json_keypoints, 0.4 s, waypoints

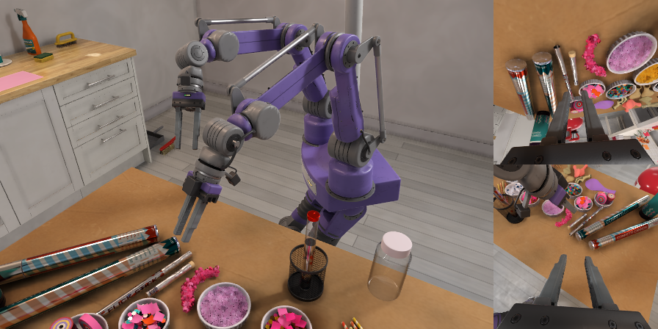R 473 322 228, 12 60 -79, 98 -19 0, 34. L 485 547 127, 44 33 -83, -60 80 0, 21. Camera 401 1168 712, -9 -83 -55, -99 11 -1
{"right": {"points": [458.4, 250.2, 322.3, 446.2, 327.5, 227.4, 499.0, 317.5, 227.6]}, "left": {"points": [432.0, 507.1, 226.9, 473.1, 563.1, 126.9, 497.6, 530.5, 127.0]}}

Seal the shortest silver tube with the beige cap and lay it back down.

{"done": true}
